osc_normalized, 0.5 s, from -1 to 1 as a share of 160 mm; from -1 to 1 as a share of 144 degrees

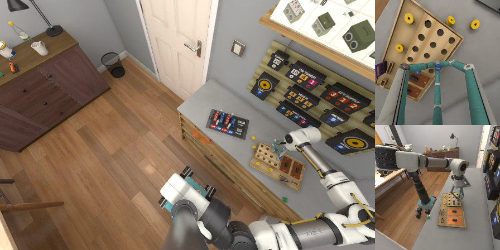R 614 -271 63, 0 0 -100, 98 20 0, 12, tips 0 -11 199, 11 7 199, -11 7 199. Base. Camera 51 29 1044, 31 26 -92, 63 -77 -1

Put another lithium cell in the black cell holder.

[0.003, -0.001, 0.151, 0.000, 0.000, 0.000, 1.00, 0.000, 0.000, 0.000, 0.000, 0.000, 0.000, 0.000, 0.000, 0.000, 0.000, 0.000, 0.000]
